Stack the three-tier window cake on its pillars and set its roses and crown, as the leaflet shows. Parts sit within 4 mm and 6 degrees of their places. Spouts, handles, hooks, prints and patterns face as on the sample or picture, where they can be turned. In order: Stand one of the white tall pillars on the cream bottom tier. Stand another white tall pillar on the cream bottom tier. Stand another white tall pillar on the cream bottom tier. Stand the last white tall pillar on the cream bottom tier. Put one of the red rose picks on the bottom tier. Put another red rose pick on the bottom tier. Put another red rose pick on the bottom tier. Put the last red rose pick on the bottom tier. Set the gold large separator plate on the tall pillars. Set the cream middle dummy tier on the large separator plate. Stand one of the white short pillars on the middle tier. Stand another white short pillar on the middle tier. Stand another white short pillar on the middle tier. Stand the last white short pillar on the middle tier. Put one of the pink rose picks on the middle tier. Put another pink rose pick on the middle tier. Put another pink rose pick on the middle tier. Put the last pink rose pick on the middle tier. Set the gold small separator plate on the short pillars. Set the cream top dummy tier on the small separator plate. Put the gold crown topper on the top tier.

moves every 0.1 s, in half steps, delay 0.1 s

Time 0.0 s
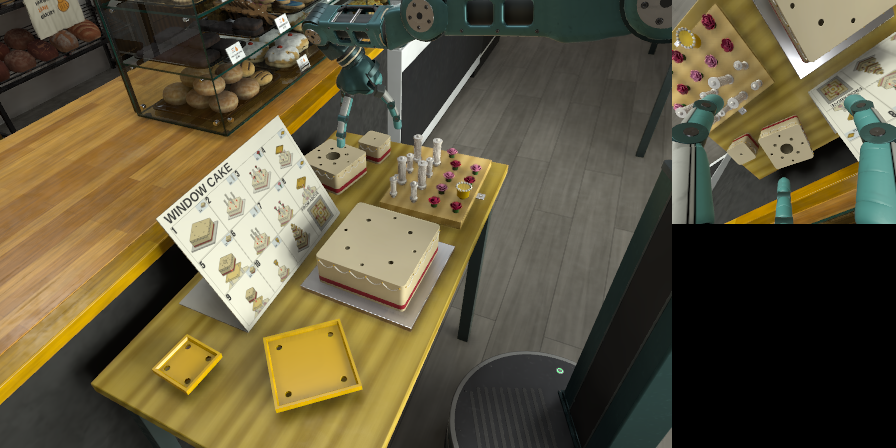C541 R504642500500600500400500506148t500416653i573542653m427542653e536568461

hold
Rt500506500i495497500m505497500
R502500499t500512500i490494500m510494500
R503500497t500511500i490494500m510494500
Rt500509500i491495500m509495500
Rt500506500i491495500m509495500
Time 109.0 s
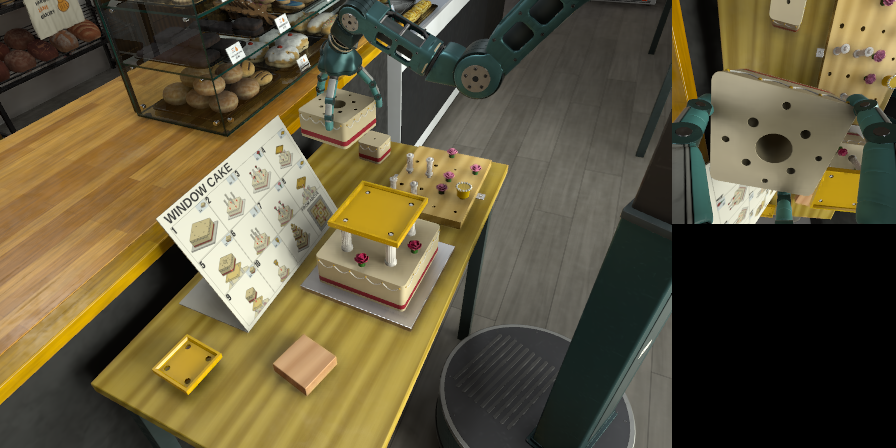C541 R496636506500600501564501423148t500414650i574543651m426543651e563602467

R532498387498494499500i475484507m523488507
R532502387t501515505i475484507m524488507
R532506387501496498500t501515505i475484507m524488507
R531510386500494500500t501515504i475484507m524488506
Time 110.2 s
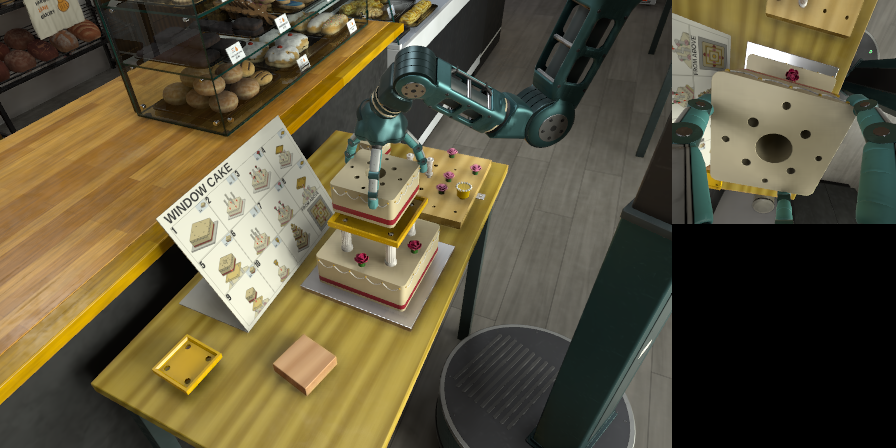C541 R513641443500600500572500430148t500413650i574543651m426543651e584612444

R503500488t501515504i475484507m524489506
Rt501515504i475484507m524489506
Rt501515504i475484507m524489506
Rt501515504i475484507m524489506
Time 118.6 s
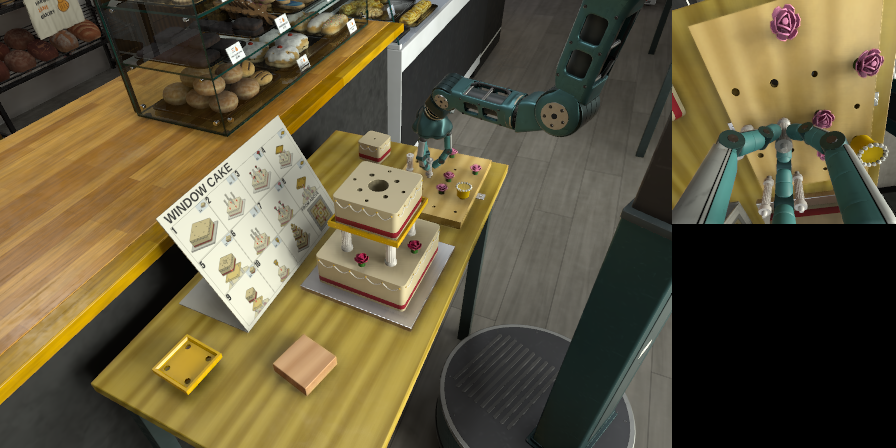C541 R549685519500600500534500406008t500488652i510506652m488507652e599615456

R500494500
R500472500i487493492
R499446497
R492426488500496500500
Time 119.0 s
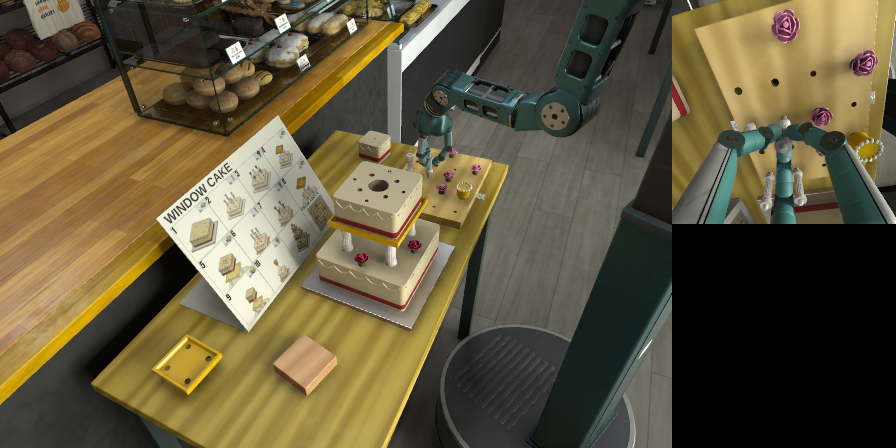C541 R549679519500600500534500406008t500488652i510506652m488507652e600615455

R485416475500490500500
R475414458500486500500
R469418444500486500500
R460424433498486499500
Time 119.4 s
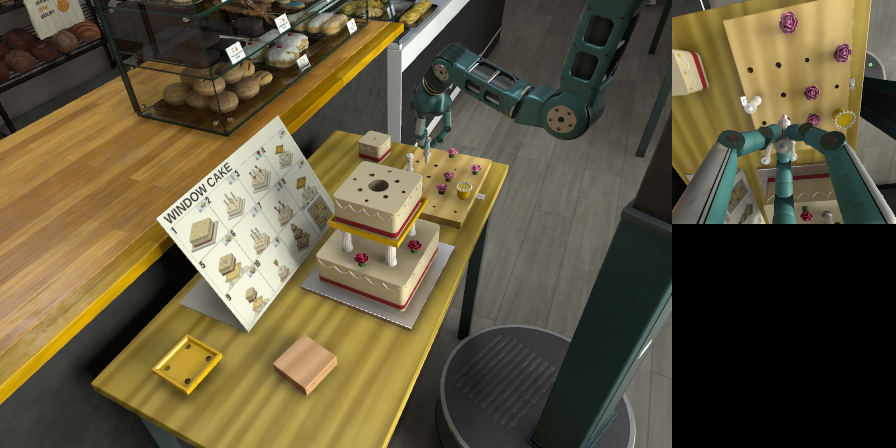C541 R544661511499600501542501409008t500488652i510506652m488507652e601615453

R458430428498486499500
R456434424498486499500
R455438422498486499500
R453440421500488500500
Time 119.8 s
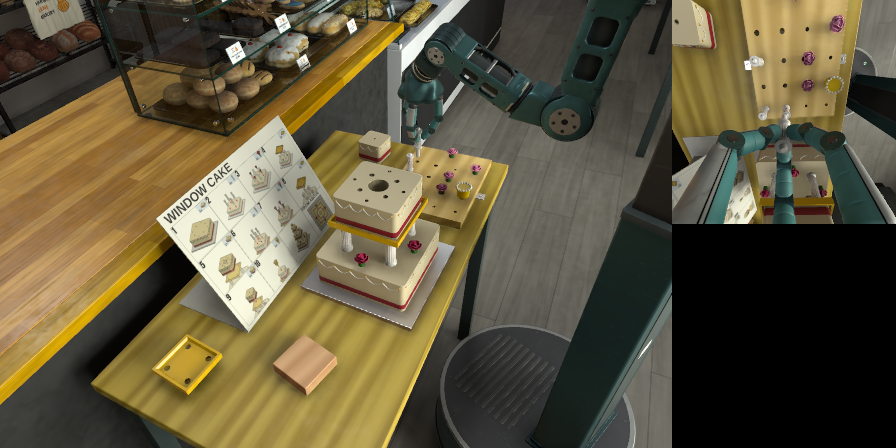C541 R534646494500600501552501415008t500488652i510506652m488507652e599615452

R451442420500486500500
R450444417498486499500
R450446417498486499500
R450448417498486499500
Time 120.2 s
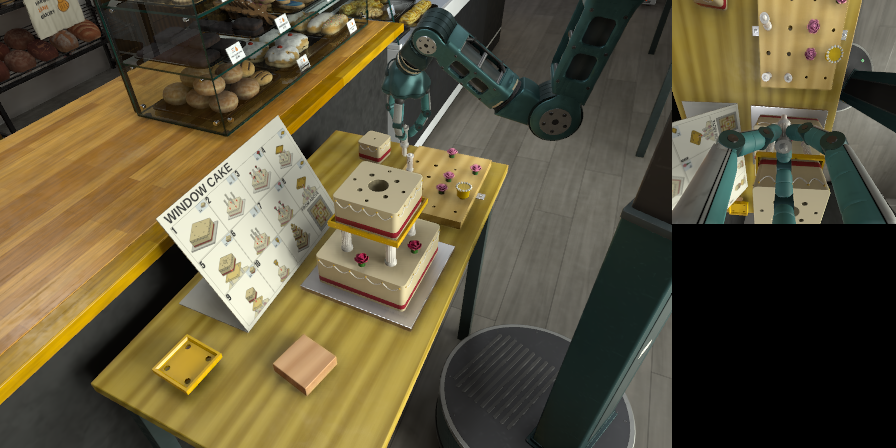C541 R525635479500600501559501419008t500488652i510506652m488507652e590614452

R451448416498486499500
R449450415497486501500
R449452415497486501500
R449454415500486500500
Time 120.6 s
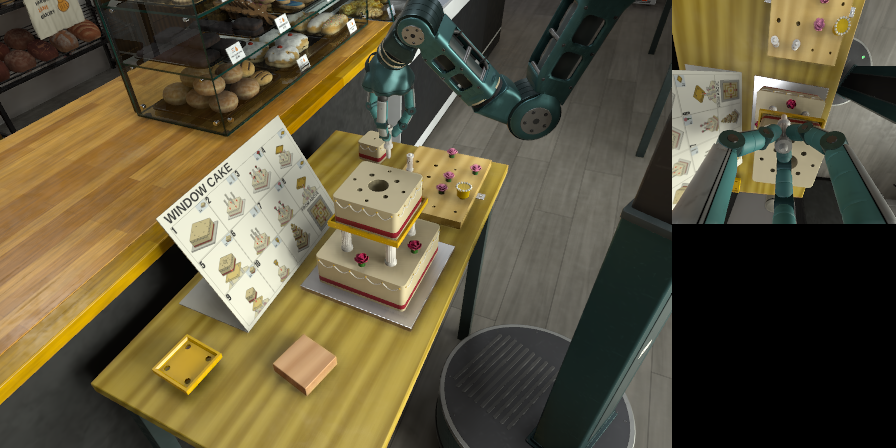C541 R515625461500600501567501426008t500488652i510506652m488507652e577610448

R449458415500486500500
R453470416498488499500
R457486423498490499500
R465510442500490500500
